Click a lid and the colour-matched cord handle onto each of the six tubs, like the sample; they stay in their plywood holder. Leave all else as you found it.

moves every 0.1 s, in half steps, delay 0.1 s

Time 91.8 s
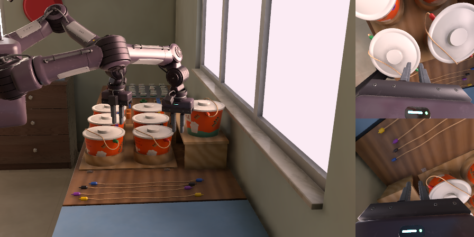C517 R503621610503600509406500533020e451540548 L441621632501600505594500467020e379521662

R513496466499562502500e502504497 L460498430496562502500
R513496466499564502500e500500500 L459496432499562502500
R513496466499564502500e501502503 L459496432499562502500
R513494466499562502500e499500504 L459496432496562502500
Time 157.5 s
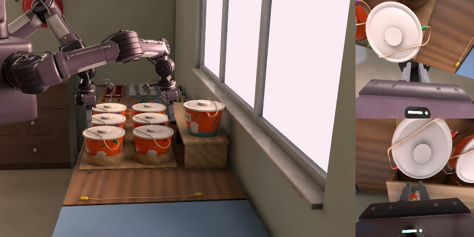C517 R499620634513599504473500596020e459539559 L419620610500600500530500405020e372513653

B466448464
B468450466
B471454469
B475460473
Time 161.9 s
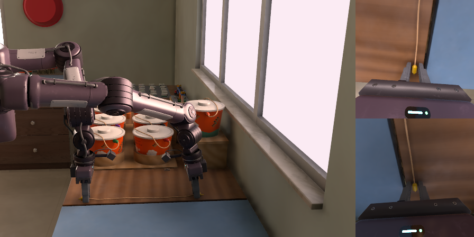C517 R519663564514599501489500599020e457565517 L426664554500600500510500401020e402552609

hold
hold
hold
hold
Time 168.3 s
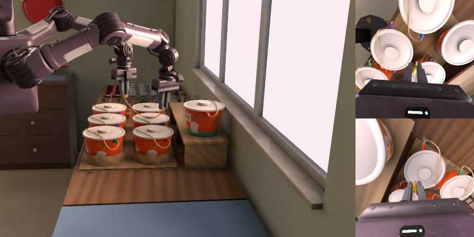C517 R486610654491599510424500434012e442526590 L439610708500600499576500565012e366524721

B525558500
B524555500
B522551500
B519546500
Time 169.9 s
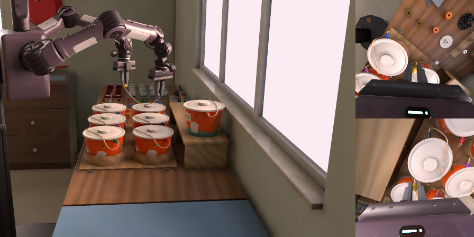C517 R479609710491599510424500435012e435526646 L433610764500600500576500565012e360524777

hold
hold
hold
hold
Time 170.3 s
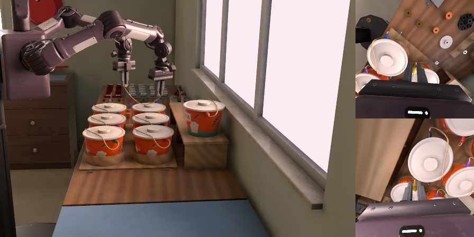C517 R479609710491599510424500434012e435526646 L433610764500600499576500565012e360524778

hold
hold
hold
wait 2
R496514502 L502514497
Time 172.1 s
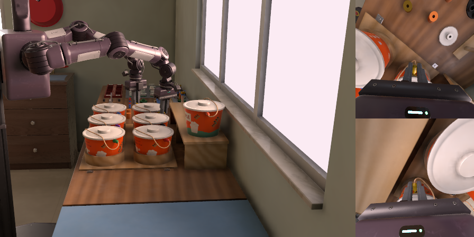C517 R485636724492599509426500433012e435548666 L447636766500600500575500566012e375542769

hold
hold
hold
hold
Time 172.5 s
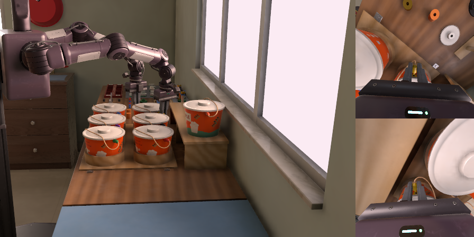C517 R485637725492599509426500433012e435548666 L447637766500600500575500566012e375543769

hold
R496498495
hold
hold
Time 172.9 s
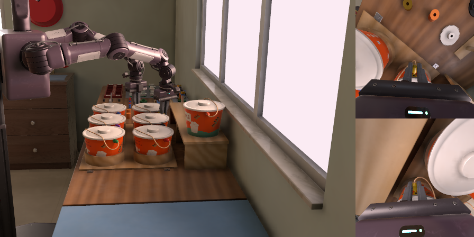C517 R485637724492599509425500433012e435548666 L447637766500600500575500566012e375543769

hold
R495498497
R492498497 L498498499
R490498501 L499498497
R489498502 L498498496
R489498502 L498498496
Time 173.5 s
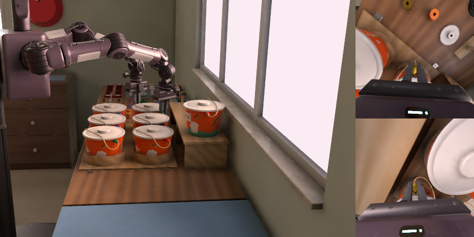C517 R484637725492599509425500433012e435548666 L448637766500600500575500566012e375543768

L499498494
R494500498
R494500498 L498500496
hold
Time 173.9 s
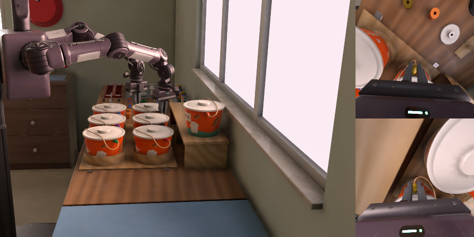C517 R483637725492599509425500433012e435548666 L448637765500600500575500566012e376543768

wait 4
R494498498
hold
hold
R496500499
hold
hold
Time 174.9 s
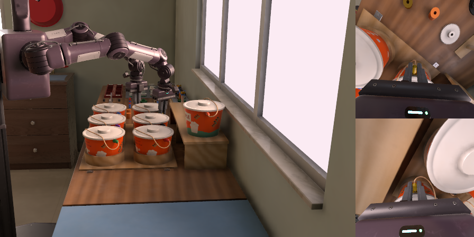C517 R483637726492599509425500433012e435548666 L448637765500600500575500566012e376543768

R492498502 L501498496
R487498506 L505498489
R478498514502498501500 L511496481498502499500
R473498523504496505500 L516494472496504495500
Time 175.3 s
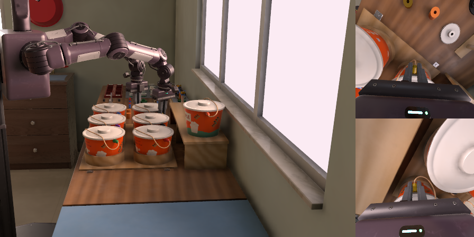C517 R483637726492599509425500433012e435548666 L449637765500600500575500567012e376543767

R474498521504496505500 L515494474494504494500
hold
R483498511503498502500 L504498486495502497500
R492498502503500502500 L501500496498500499500
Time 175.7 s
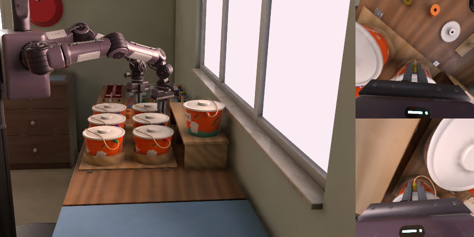C517 R482637727492599508426500433012e435548667 L450637764500600500575500566012e377544765

R494500498 L498498499
R494500498502500501500
hold
hold
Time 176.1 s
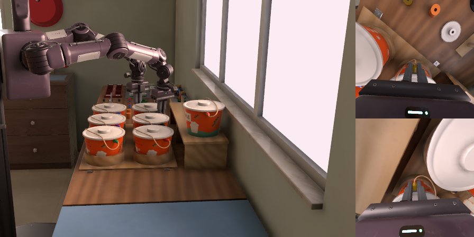C517 R482637727492599509426500433012e435548667 L450637764500600500575500566012e377544766

R496498499500500500510 L499498497501500498510
R496498499500500500508 L499498497501500498508
L498498496498500499500
hold
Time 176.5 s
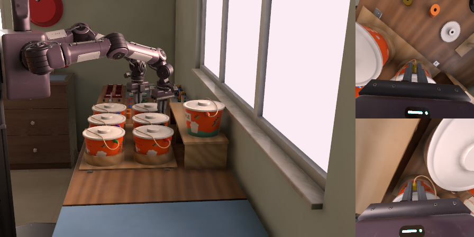C517 R482637727492599509426500433012e435548667 L450637764500600501575500566012e377544765

hold
hold
R497498493
R501498491 L496498502
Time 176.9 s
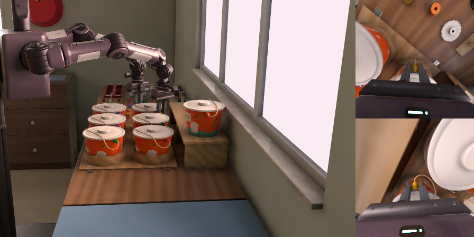C517 R482637727492599509426500433020e435548667 L450637763500600500575500566020e377544766

R501488491 L493490503
R500472493 L493472503
R497450493 L492450502e494470494
R494432491 L489430502
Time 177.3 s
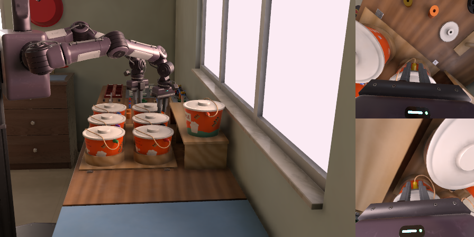C517 R483633726492599509426500433020e435546666 L450633764500600499575500566020e376542766

R485418490 L479416503
R469410492 L465408498
R457410493 L455408496
R452412492 L451412494
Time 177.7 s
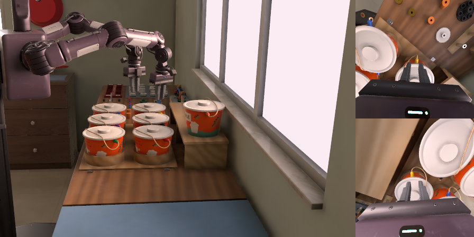C517 R479614725492599509426500433020e434536662 L445614764501600500575500566020e371531769

R457426493e483448486 L456426494e467448499
R466446494e481456492 L466446497e475456491
R479468496 L479468498
R492488497
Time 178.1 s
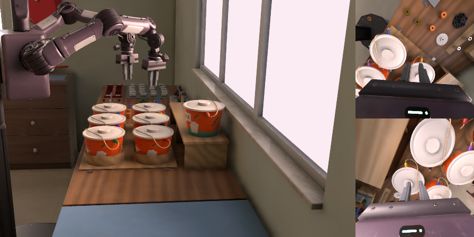C517 R471600724492599509426500433020e431524656 L436600763501600500575500566020e362519771

hold
hold
L497498498
hold
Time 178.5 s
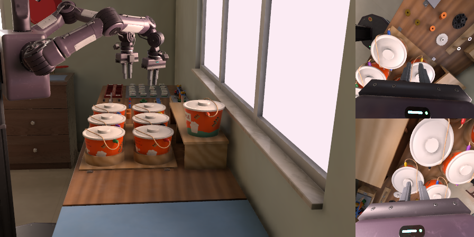C517 R471600724492599509426500433020e431523656 L436600763500600499575500566020e361518771

hold
L496496499
hold
hold
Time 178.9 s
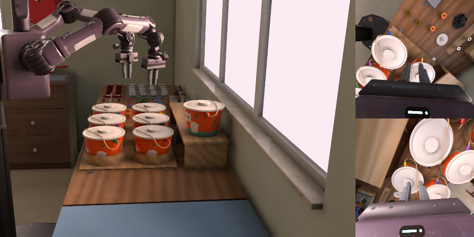C517 R471599724492599509426500433020e431523656 L436599763500600500575500566020e361518771

hold
hold
hold
hold
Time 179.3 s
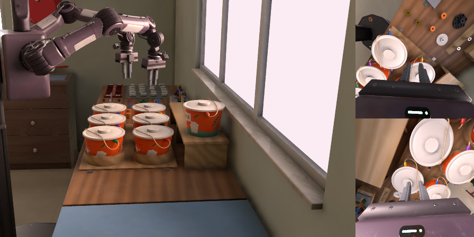C517 R471599724492599509426500433020e431523656 L436599763500600500575500566020e361518771

hold
hold
hold
hold
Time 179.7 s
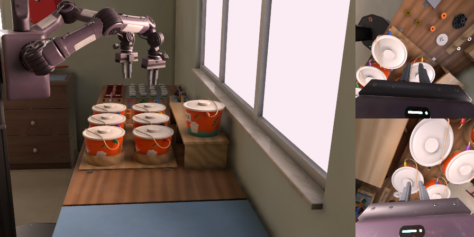C517 R471599724492599509426500433020e431523656 L436599763500600500575500566020e361518771

done
